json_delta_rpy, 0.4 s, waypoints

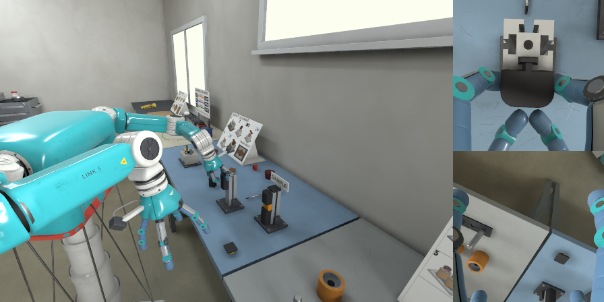R 421 -326 1088, 24 -3 -97, 0 100 -3, 126, tips 0 -73 123, 72 0 123, 0 72 123, -72 0 123. L 544 169 957, 35 15 -93, 88 -39 27, 29, tips 0 32 123, 34 0 123, 0 -10 115, -10 0 115. Base. Camera 506 -726 1450, 7 93 -37, 100 -7 0

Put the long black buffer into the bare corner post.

{"right": {"position": {"x": -0.3, "y": 0.1, "z": 0.1}}, "left": {"position": {"x": 0.9, "y": 0.6, "z": -65.6}, "rotation": {"roll": 3.9, "pitch": -10.0, "yaw": -0.3}, "grip": 0.11, "thumb": {"thumb_x": 0.0, "thumb_y": -18.0, "thumb_z": -7.1}, "index": {"index_x": -28.0, "index_y": -4.0, "index_z": -10.0}, "middle": {"middle_x": 0.0, "middle_y": 0.1, "middle_z": 0.0}, "ring": {"ring_x": 0.1, "ring_y": 0.0, "ring_z": 0.0}}}
